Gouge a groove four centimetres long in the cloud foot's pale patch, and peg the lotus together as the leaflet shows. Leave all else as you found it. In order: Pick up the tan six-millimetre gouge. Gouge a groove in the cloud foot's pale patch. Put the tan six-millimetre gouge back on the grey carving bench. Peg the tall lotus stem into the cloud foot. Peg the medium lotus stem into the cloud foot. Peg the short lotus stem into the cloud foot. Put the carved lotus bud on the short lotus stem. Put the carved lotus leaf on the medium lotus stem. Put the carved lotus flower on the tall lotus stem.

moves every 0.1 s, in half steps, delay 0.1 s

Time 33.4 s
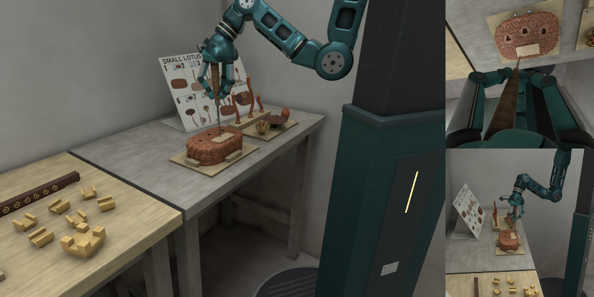C526 R495560464503600497597497524008t500477652i505503650m493504650e565534451

R469502471510462468500t500533480i471481472m530481471
R471502473510464470500i471481472m530481471
R473504472513464471500t500532480i471481472m529481471
R476506474516464470500i472481473m529480472
R475508472519464472500i472481473m529480471
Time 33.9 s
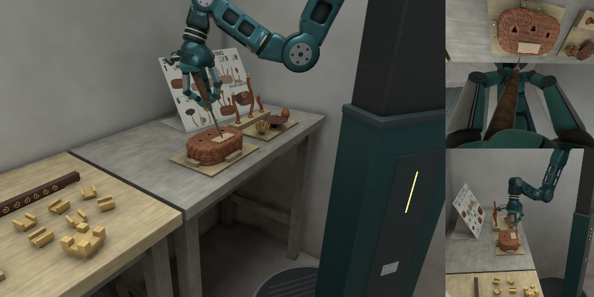C526 R488561457531594516578466553007t500477652i505503650m493504650e544528451

R473512472519464474500i472481473m529480471
R471516471521464477500i472481473m529480471
R473520472519468480500i472481473m529480471
R481524476513478486500i473481474m529479472
R487522485509486493500i473480474m528479472
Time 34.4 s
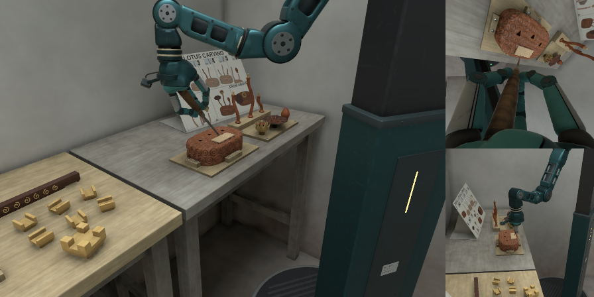C526 R482566451541581542550441563007t500477652i505503650m493504650e531522443

R494512493i473480474m528479472
Ri474481474m528479472
Rt500527485i480484483m522482480
R500500500t500524487i483485486m518483484
Rt500526485i484485486m518483483
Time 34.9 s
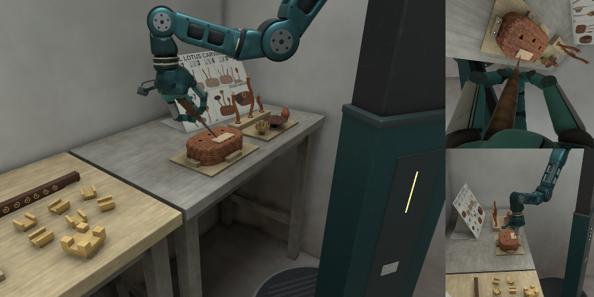C526 R481567450540580545548440564008t500477652i505503650m493504650e531521442

Ri484485486m518483484
Ri484485486m518483484
Ri484485486m518483484
R501502502i484485487m518483484
R503510503505498496500t500527485i484485487m518483484
R504520505509498495500i485485487m518482484
R501524502t500527484i485485487m517482484
R499526498i485485487m517482484
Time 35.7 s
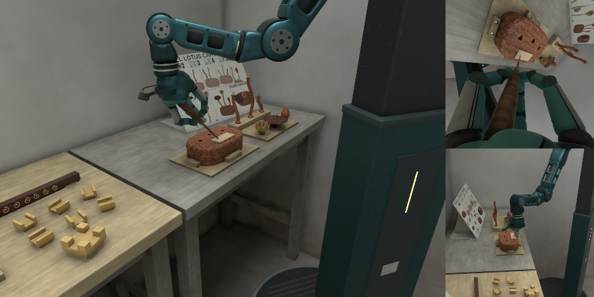C526 R481571451542577548546436562008t500477652i505503651m493504650e531521441

R497528497t500530482i482483484m520481481
R497532497t500532480i479482481m524479477
R499536496t500532479i475480477m527477473
R499538498t500530482i468481468m533481470
R498534501489500505500
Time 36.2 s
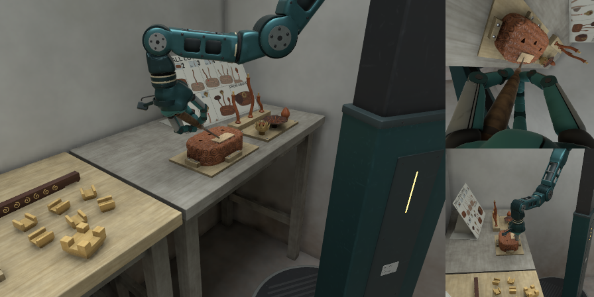C526 R481575449544573553544431558008t500479651i506503650m492505650e528519439

hold
hold
hold
hold
R504528507
R507532510
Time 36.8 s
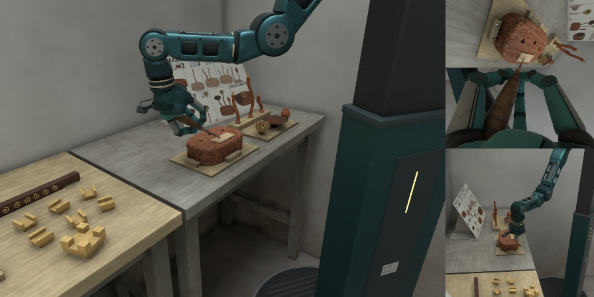C526 R481575450545571554543430557008t500479651i506503650m492505650e527518439

R510532514
R513532517
R514530521
R514530521
R519532524
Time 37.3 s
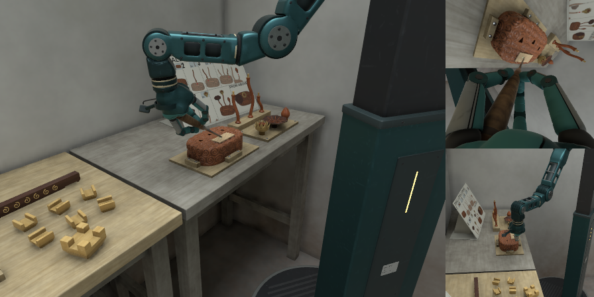C526 R482575451545571554543430557008t500479651i506503650m492505650e529520440

R523534529
R523534529
R517530524
R511518518
R507502510
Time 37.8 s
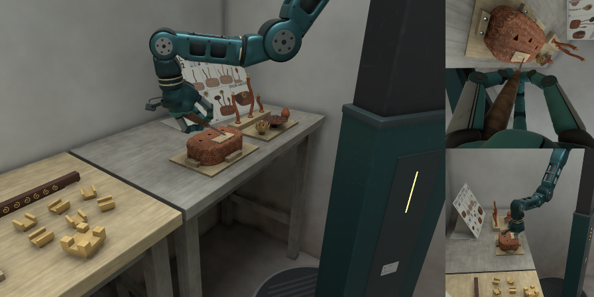C526 R486575456546571554543430556008t500479651i506503650m492505650e532522442

R504484507
R501470502
R486466487
R471472473
R468486470
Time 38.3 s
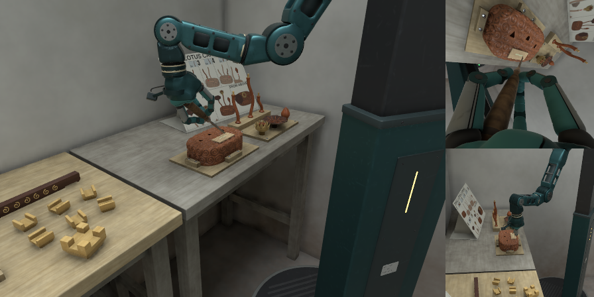C526 R484569455542576549546436561008t500478652i505503650m493504650e532522442

R474498474
R485502485
R495502497
hold
R502500501
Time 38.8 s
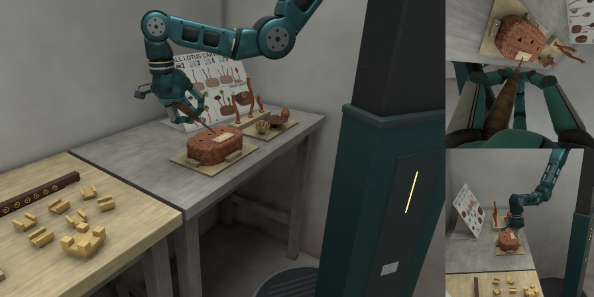C526 R479568450542577548546436562008t500478652i505503650m493504650e528520441

hold
hold
hold
R510502507493500504500
R520506511488498508500
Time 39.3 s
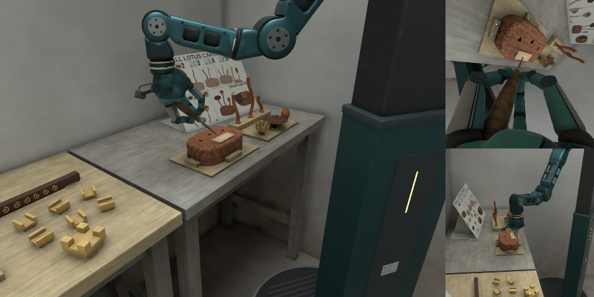C526 R480568450542577548546437562008t500478652i505503650m493504650e530521442

R517516508489498505500i469481470m532481470
R507524502
R498528499
R495536497
R498540499
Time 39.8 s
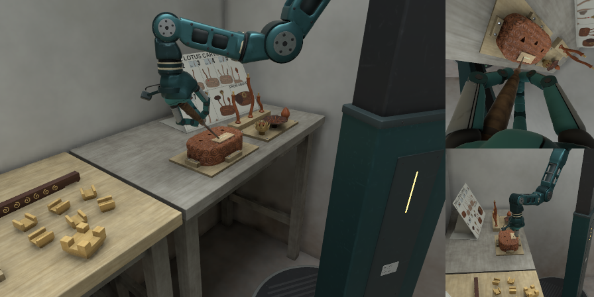C526 R482572451540580545547440565008t500479651i505503650m492505650e532522443

R501542502
R507540509
R511536516
R514534519
R514532521
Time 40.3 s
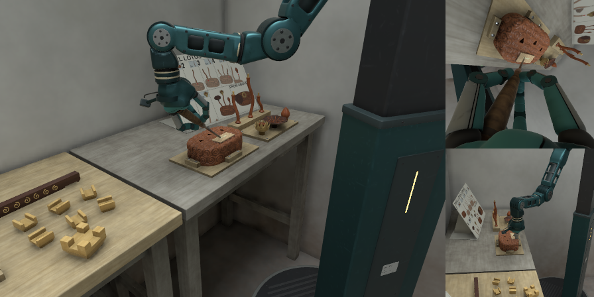C526 R482574452543576549545435561008t500479651i506503650m492505650e531522442

R516532520
R514532521
R514532521
R514532521
R514532519
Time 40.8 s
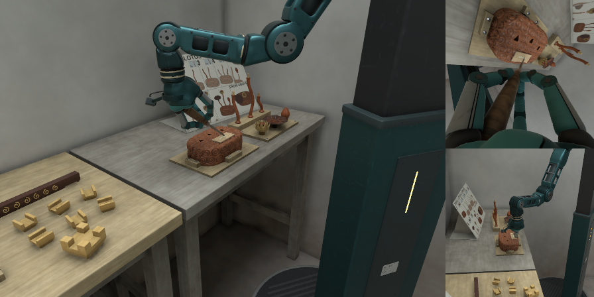C526 R485574456543576549545435561008t500479651i506503650m492505650e534523444

R514530519
R513520517
R510508514
R504490507
R498474499
